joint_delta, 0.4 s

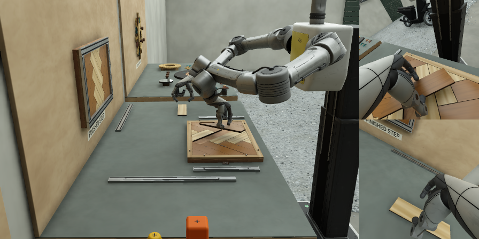R joints 50 68 -71 115 37 -48 79, 649 -256 65, 0 21 -98, 100 3 1, 33, tips 14 17 124, 16 85 125, 7 47 80, -11 43 71. L joints 59 58 -63 115 112 -79 -55, 467 178 72, -15 16 -97, 54 84 6, 26, tips 15 -21 122, 17 -78 124, 7 -48 68, -11 -47 60. Torso joints 744. Base. Camera 662 1562 579, 0 -95 -32, -100 0 -2

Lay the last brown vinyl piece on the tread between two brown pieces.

R463492502454473536501501t500500500i500500500m500500499r500500499 L556339472440465470524485t501488497i502513496m500500501r500500500 B500500500
